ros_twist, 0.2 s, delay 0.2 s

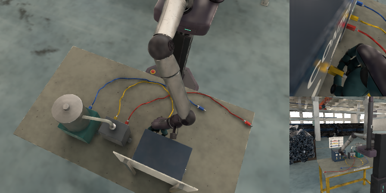R 623 123 47, 37 0 -93, 0 -100 0, 2, tips 17 35 105, 18 59 107, 7 45 63, -10 43 56, -22 42 51. Base. Camera 905 217 1209, -37 -19 -91, -40 91 -3

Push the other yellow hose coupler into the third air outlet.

twist: {linear: {x: 0.002, y: 0.000, z: 0.005}, angular: {x: 0.00, y: 0.00, z: 0.00}}
gripper: {position: 0.000}
thumb: {thumb_x: 0.000, thumb_y: 0.000, thumb_z: 0.000}
index: {index_x: 0.000, index_y: 0.000, index_z: 0.000}
middle: {middle_x: 0.000, middle_y: 0.000, middle_z: 0.000}
ring: {ring_x: 0.000, ring_y: 0.000, ring_z: 0.000}
little: {little_x: 0.000, little_y: 0.000, little_z: 0.000}
cmd_vel: {linear: {x: 0.000, y: 0.000}, angular: {z: 0.00}}
